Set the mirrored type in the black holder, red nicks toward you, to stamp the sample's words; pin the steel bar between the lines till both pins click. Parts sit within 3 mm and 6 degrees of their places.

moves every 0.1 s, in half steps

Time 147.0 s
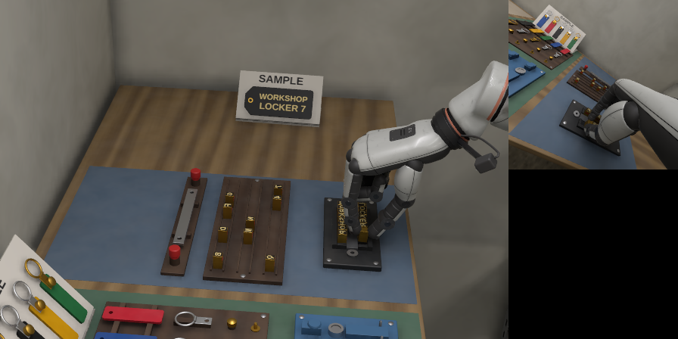C532 R549696523484599501402484513000t522550676i523580678m509564590r486560580l469559573e641605436

R500508500
R501502502
hold
hold
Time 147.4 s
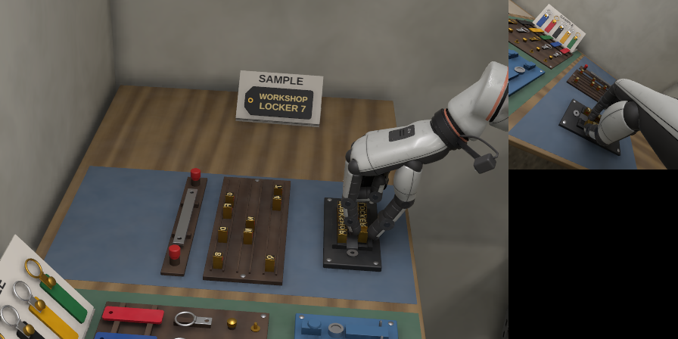C532 R549696523484599501402484513000t522550676i523580678m509564590r486560580l469559573e641604437

Rt501510497i501492497
Rt500503499i500497499
Rt500499500i500501500
Rt500498500i500501500
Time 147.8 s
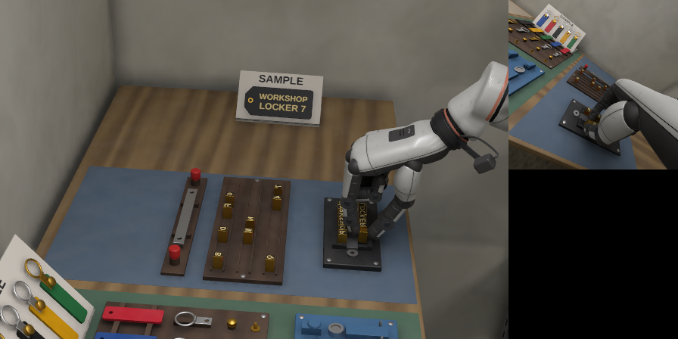C532 R549696523484599501402484513001t523550676i523581678m509564590r486560580l469559573e641604437

Rt500498500i500501500
Rt500497500i500502500
Rt500496500i500503499
R501502497
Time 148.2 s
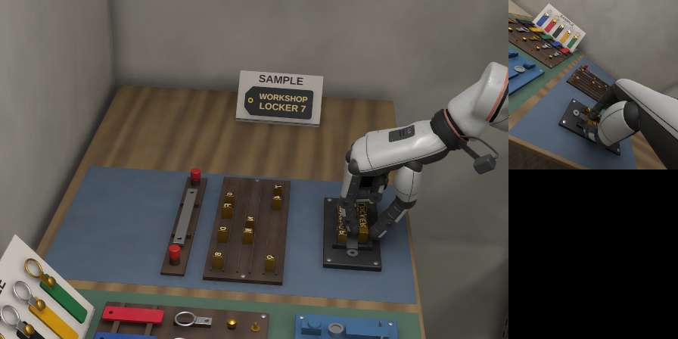C532 R549696523484599501402484513005t523547676i523583678m509564590r486560580l469559573e641604437

R501498497t500496500i499503500
R501476497
R495456503t500499500
R474454524t500503501i499502501m500500502r500499501l500499501
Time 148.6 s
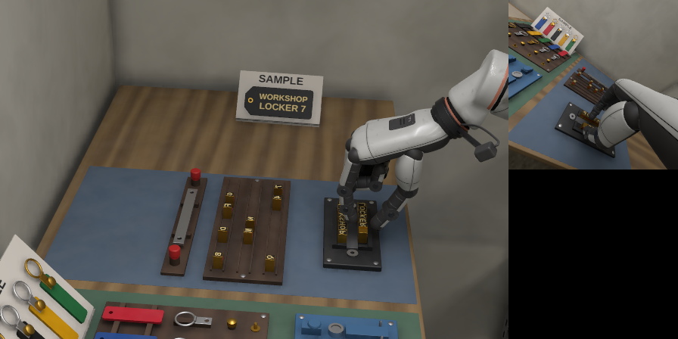C532 R548690525484599501402484513009t522544676i523585678m509564589r486560580l469559573e641605436

R450464546m500499507r500499502l500499502
R436480561501498502500t499502500m500499505r500498509l500497508
R432494566m500499510r500498507l500499505
R431500569m500501506
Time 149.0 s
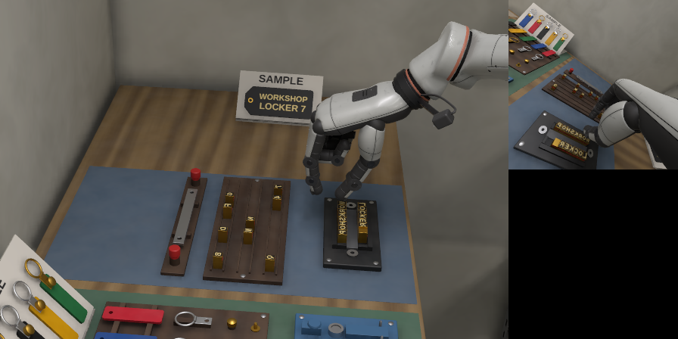C532 R534687539485599501402485512007t522546676i522587679m509562599r486557588l469557579e633603451

R429500570502500503500m500501505r500500503l501500502
R429502570m500500503r500500503
R434504562503498505500m499500503r500500503l501500502
R452514545r500500503l500500502
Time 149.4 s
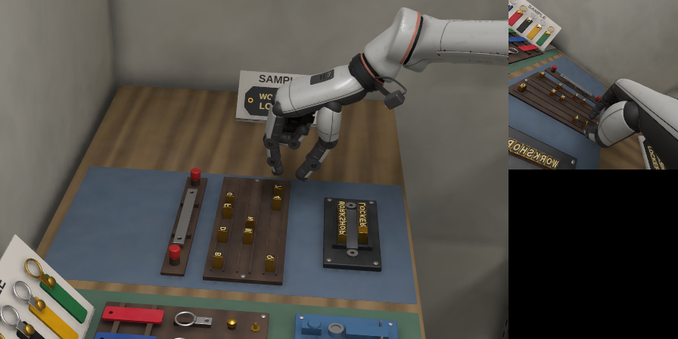C532 R519688554484599500402484510007t522546676i522587679m509563603r486557591l469557581e621606469

R472524527m500500502r500500503l500500502
R488518511m500499502
Rl501499501
Rl501499501
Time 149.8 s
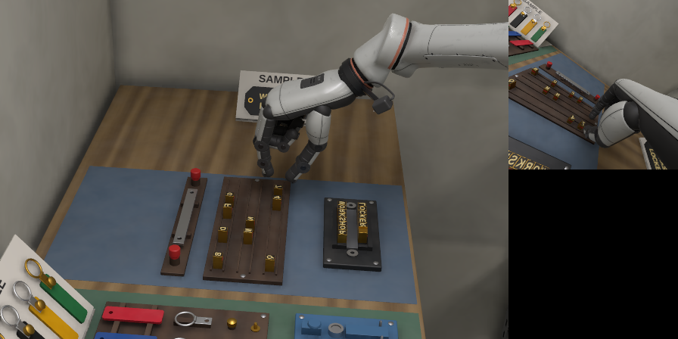C532 R516691557483598501402483510007t522546676i522587679m509562605r486557594l470556583e618608473

Rl501499501
R501502497
R501512490l500500501
R500522484500502500500
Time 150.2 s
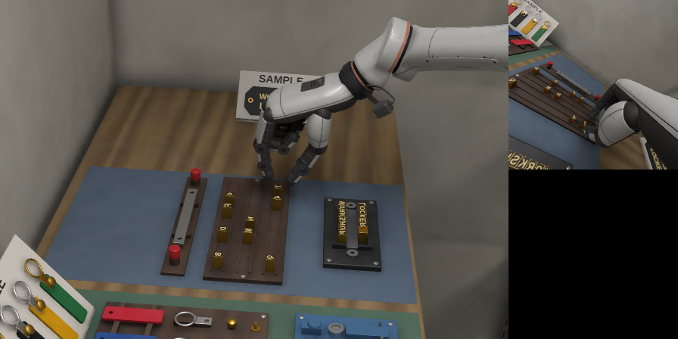C532 R517693555482598501402482511007t522546676i522587679m509562605r486557594l470556584e618608473

R499522487
R500516491
R502512495
hold
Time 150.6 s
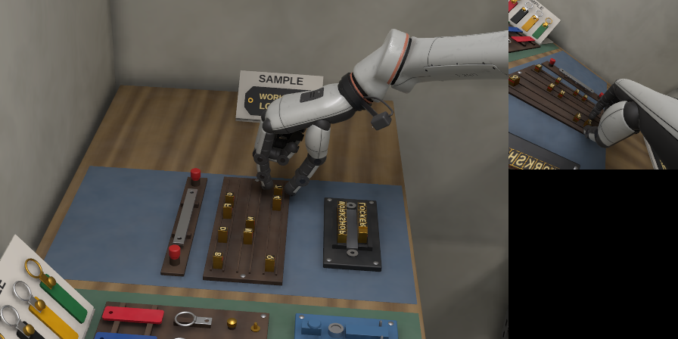C532 R516696554482598502402482511007t522546676i522587679m509562605r486557594l470556585e618607472

R501502497
hold
Rt500504500i501493499
hold
Rt500504500i501494500
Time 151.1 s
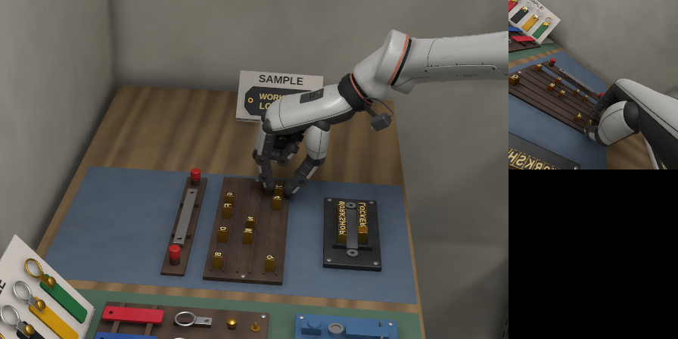C532 R516696554482598501402482511003t522548676i523583678m509562605r486557594l470556585e618607473

Rt499500500i500499500
Rt500505498i501495498m500500498r500500498l500500499
Rt501509497i502490496m500499495r500500496l501500496
Rt501512496i501489496r500500496
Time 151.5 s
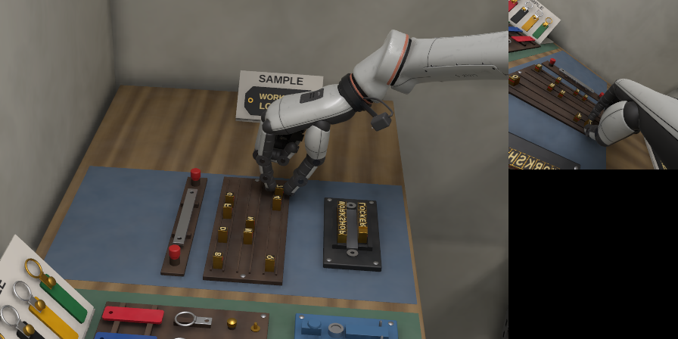C532 R516696554482598501402482511000t521549676i523580678m509562603r486557592l470556583e618607473

Rm500500495r500500496l501501496
R503488496i501490497m500500495r500500496l501501496
R503466496r500500496
R513452483m500500496r500501496l500501497
